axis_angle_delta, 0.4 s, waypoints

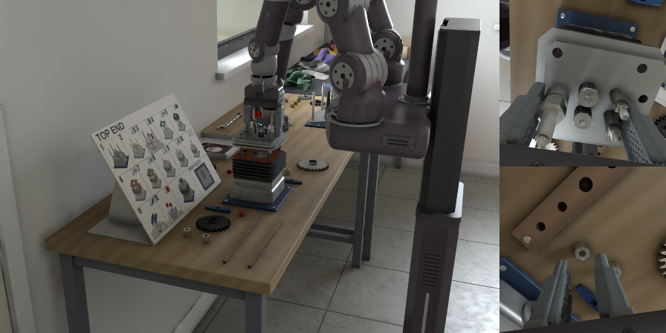R 362 -119 66, 0 0 -100, -50 -87 0, 26. L 330 54 201, -1 0 -100, 100 0 -1, 77. Base. Camera -159 1514 694, 32 -88 -36, -94 -34 0

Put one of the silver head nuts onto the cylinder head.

right position: 0.0 0.0 -3.2; rotation: 0.00 0.02 -1.00 2.5
left position: 0.1 0.0 -1.9; rotation: 0.05 -1.00 0.01 0.2; gripper: 6.7
base: 0.0 0.0 0.0
